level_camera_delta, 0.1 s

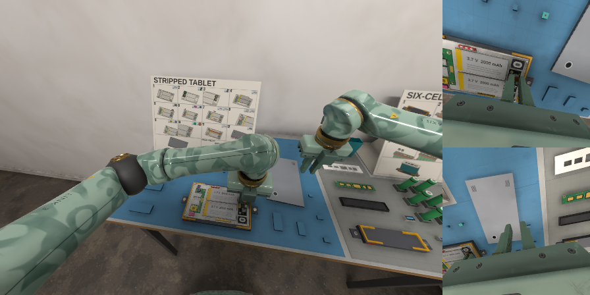R 277 382 285, 0 100 1, 99 0 -14, 18. L 71 431 207, 0 100 0, 99 0 -14, 10. Base. Head 0 45. Camera 1290, 0 71 71, 100 0 0

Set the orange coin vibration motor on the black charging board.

R500500500 L500501500500500500497 B500500500 E499500
